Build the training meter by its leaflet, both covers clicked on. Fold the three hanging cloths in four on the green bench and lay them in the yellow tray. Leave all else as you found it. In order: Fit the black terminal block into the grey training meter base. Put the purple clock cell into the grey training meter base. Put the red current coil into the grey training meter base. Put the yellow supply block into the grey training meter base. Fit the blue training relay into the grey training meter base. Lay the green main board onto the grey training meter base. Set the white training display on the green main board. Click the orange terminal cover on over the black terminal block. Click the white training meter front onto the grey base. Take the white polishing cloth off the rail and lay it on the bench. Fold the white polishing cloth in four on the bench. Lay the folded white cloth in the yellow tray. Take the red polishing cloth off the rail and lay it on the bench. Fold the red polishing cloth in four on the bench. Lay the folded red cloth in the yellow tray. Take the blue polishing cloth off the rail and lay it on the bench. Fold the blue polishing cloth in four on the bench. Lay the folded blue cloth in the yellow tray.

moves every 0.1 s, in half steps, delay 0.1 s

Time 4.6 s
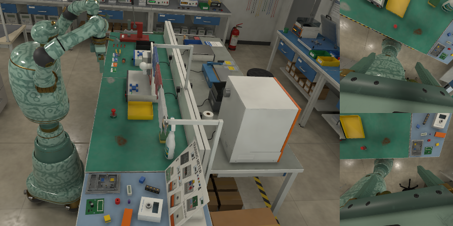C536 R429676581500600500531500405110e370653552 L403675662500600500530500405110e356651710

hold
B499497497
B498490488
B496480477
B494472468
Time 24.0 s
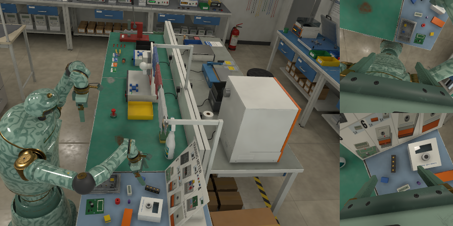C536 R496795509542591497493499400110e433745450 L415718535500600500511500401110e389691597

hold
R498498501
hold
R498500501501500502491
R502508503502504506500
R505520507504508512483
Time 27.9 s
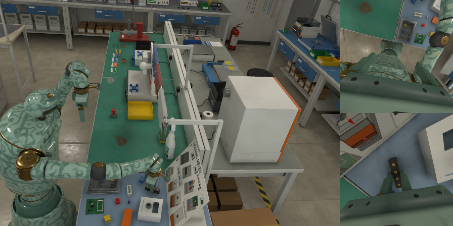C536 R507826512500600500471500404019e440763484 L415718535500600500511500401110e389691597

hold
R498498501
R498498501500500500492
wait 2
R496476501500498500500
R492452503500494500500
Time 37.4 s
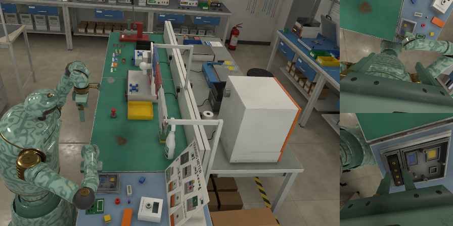C536 R423820518500600500600500510032e432765446 L415718535500600500511500401110e389691597

R524458488500524500500
R533474481500530500500
R539488479500534500500
R541498478500536500500
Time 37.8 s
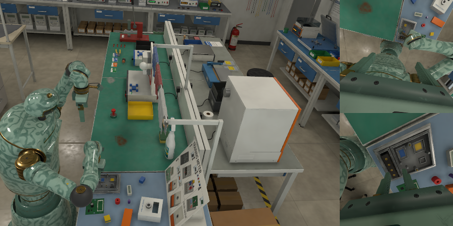C536 R428812515500600500600500492032e431758443 L415718535500600500511500401110e389691597

R543498477499536498500
R543498477499536498500
R543498477500536500500
R541500478500536500500
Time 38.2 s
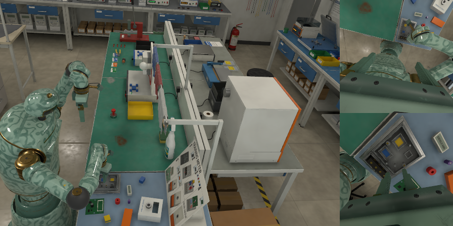C536 R439812510500600500593500463032e428756438 L414718535500600500511500401110e389691597

R541500478500536500500
R541498478500534500500
R543498477502534499500
R543498477500536497500
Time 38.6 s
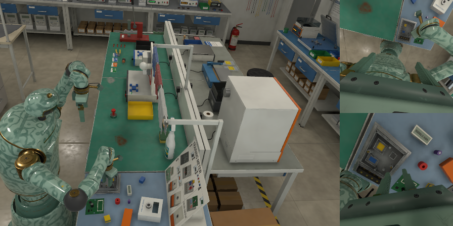C536 R446812506499600500582501443032e427755436 L415718535500600500511500401110e389691597

R543500477499536498500
R544498479500536500500
R544498479500536500500
R541498478500536500500
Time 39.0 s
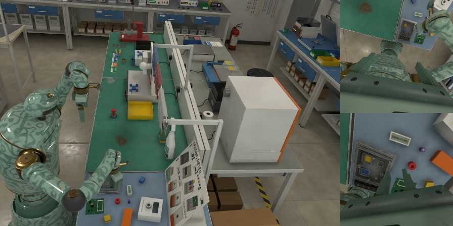C536 R457812500500600500562500421032e426754435 L415718535500600500511500401110e389691597

R541500478500534500500
R543500477500534500500
R543498477499536498497
R543498477499536498500
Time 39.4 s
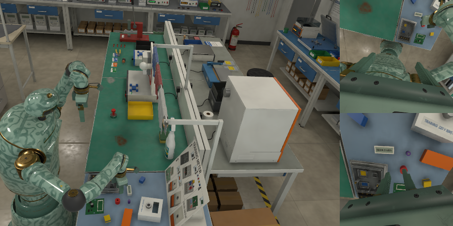C536 R465812496499600500542500409031e426754435 L415718535500600500511500401110e389691597

R542500480502536499500
R539510479502534499500
R536520482499530498500
R525532487499520498500
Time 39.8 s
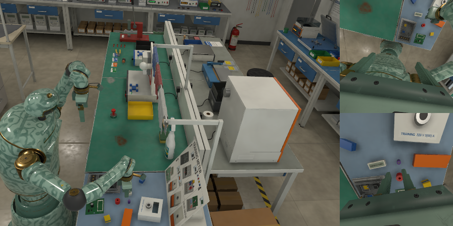C536 R474814491500600500518500402029e427754436 L415718535500600500511500401110e389691597

R515536494500510500500
R505524497500504500500
R502508499
hold
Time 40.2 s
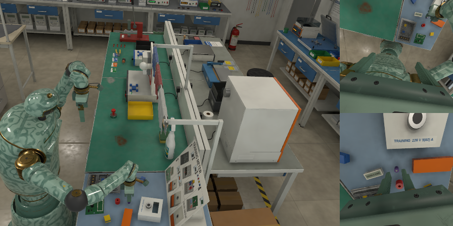C536 R477820490500600500511500401029e428757437 L415718535500600500511500401110e389691597

hold
hold
R498512501502500499497
R497524500502500499495
R497528500
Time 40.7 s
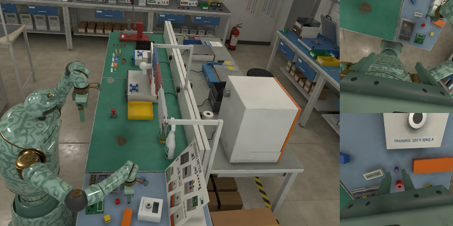C536 R477821490500600500511500401027e428758437 L415718535500600500511500401110e389691597

R497524500
R498514501
hold
hold
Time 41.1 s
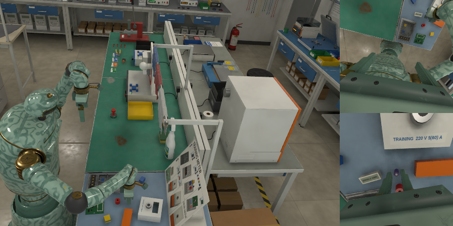C536 R476826490500600500511500401024e427760437 L415718535500600500511500401110e389691597

R498500501500500500495
hold
R499500498500500500495
R499498498500500500495
hold
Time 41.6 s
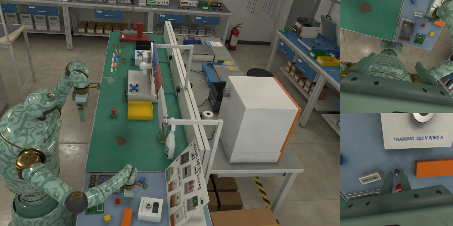C536 R476826490500600500511500401019e427760437 L415718535500600500511500401110e389691597

R498498501500500500495
hold
hold
hold
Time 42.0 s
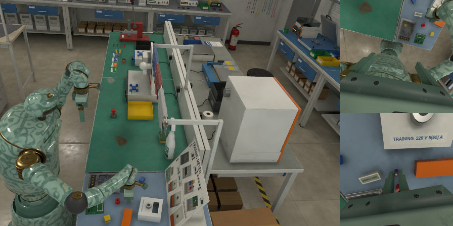C536 R476826490500600500511500401013e427760437 L415718535500600500511500401110e389691597

R500498500500500500496
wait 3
R498478501
R495458503
R482446516
R463448531
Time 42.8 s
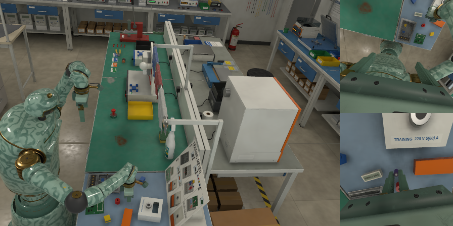C536 R476821491500600501511500401013e427757437 L415718535500600500511500401110e389691597

R446466548
R436488558
R430498564
R430500564
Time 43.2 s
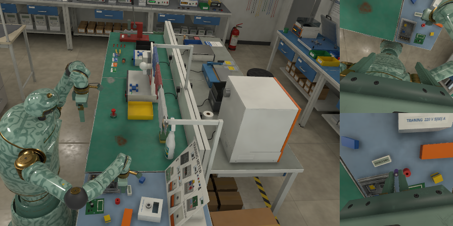C536 R466815499501600500511500401013e428753438 L414718535500600500511500401110e389691597

R430502564
R434506559
R458520537e514512527
R482530516498500501500e508524511
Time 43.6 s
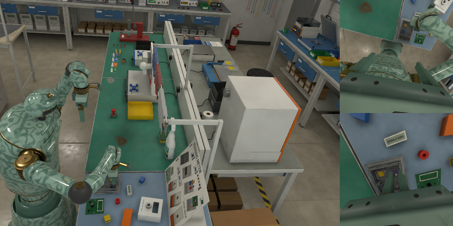C536 R452815513501600500511500401013e431751444 L414718535500600500511500401110e389691597

R495522503e503518505
hold
hold
R498500501
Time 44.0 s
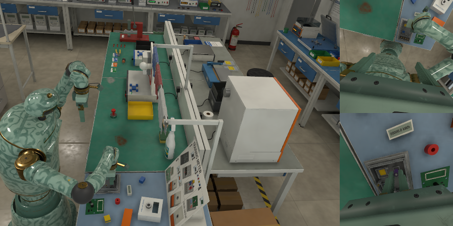C536 R450820515500600500511500401013e432754445 L415718534500600500511500401110e389691597

hold
hold
hold
R500500500
R500502500
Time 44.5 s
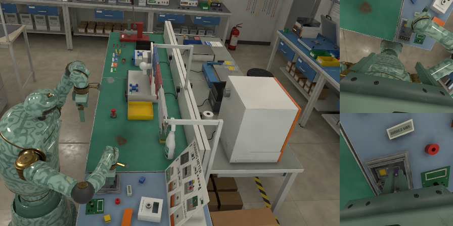C536 R450820515500600500511500401013e432755446 L414718535500600500511500401110e389691597

R499506498
R499506498503498500500
R500506497
R502506499500500500500
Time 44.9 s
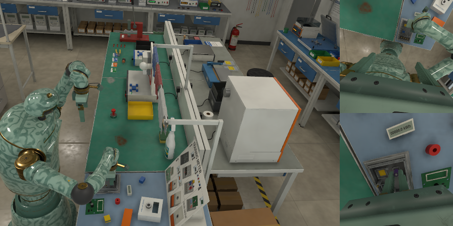C536 R450821515500600501512501401013e432756445 L415718535500600500511500401110e389691597

R500508500
R498508501
R500498500
R500494500
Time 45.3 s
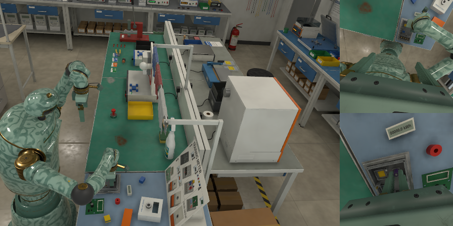C536 R450823515500600500511500401013e432756445 L414718535500600500511500401110e389691597

hold
hold
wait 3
R498500501
R497500502
